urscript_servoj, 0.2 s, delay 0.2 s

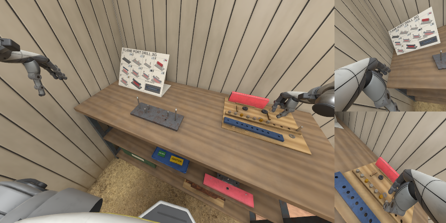R joints 47 84 -44 117 65 -62 46, 639 -408 135, 0 1 -100, 100 7 0, 14, tips 15 29 135, 16 72 135, 7 47 80, -11 44 71. L joints -10 81 49 130 78 -101 45, 415 561 284, 0 0 -100, -94 -35 0, 104, tips 9 10 133, 25 -112 135, 6 -113 135, -11 -113 131. Torso joints 663. Base. Camera 133 20 516, 70 17 -69, 24 -97 0
servoj([0.8153, 1.4620, -0.7656, 2.0336, 1.1377, -1.0795, 0.8037]) # right
rq_move(220) # right
set_thumb([0.015, 0.029, 0.135]) # right
set_index([0.016, 0.072, 0.135]) # right
set_middle([0.007, 0.047, 0.080]) # right
set_ring([-0.011, 0.044, 0.071]) # right
servoj([-0.1821, 1.4074, 0.8545, 2.2616, 1.3622, -1.7709, 0.7903]) # left
rq_move(0) # left
set_thumb([0.009, 0.010, 0.133]) # left
set_index([0.025, -0.112, 0.135]) # left
set_middle([0.006, -0.113, 0.135]) # left
set_ring([-0.011, -0.113, 0.131]) # left
set_torso([0.663])
set_base([0.000, 0.000, 0.0000])

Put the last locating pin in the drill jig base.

servoj([0.7447, 1.5398, -0.7727, 1.8491, 1.2449, -0.9364, 0.6171]) # right
servoj([-0.1831, 1.4066, 0.8525, 2.2629, 1.3598, -1.7699, 0.7905]) # left
set_torso([0.664])
set_base([0.000, 0.000, 0.0004])
